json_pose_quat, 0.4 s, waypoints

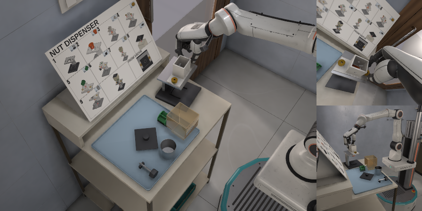R 636 47 161, 0 0 -100, 100 0 0, 0, tips 7 52 177, 37 80 179, 9 63 99, -14 59 88, -31 58 79. Camera 114 838 1138, 38 -45 -81, -76 -65 0
{"arm": {"position": [0.636, 0.047, 0.161], "rotation": [0.001, -0.707, -0.707, 0.002], "gripper": 0.000, "thumb": [0.007, 0.052, 0.177], "index": [0.037, 0.080, 0.179], "middle": [0.009, 0.063, 0.099], "ring": [-0.014, 0.059, 0.088], "little": [-0.031, 0.058, 0.079]}}

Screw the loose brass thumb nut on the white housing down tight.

{"arm": {"rotation": [0.002, -0.707, -0.707, 0.002], "thumb": [0.021, 0.058, 0.174], "index": [0.027, 0.074, 0.175], "little": [-0.030, 0.058, 0.079]}}
